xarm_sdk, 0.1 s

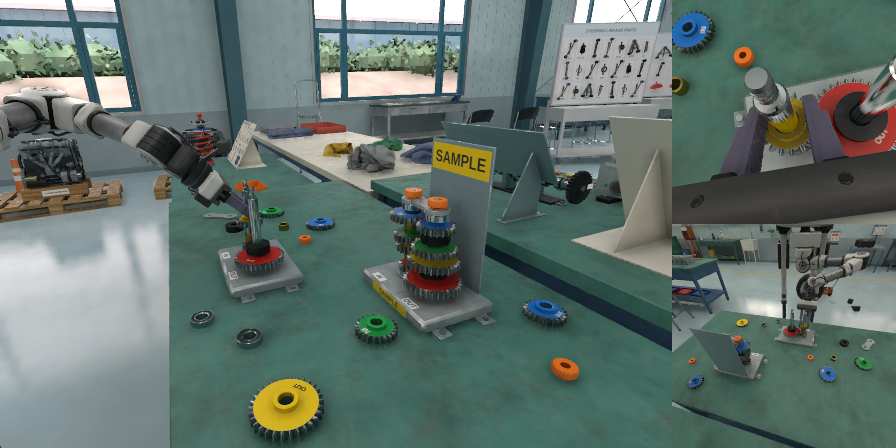R 706 -35 130, 68 -18 -71, -26 -97 1, 33. Base. Camera 381 -800 389, 56 75 -35, 79 -61 -3
arm.set_servo_cartesian([706.0, -35.0, 130.3, 179.5, -45.0, -14.4])
arm.set_gripper_position(253)
base.move(0.0, 0.0, 0.0)

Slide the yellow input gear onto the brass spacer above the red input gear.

arm.set_servo_cartesian([706.1, -35.0, 112.9, 179.2, -45.1, -14.2])
arm.set_gripper_position(0)
base.move(0.0, -0.1, 0.0)
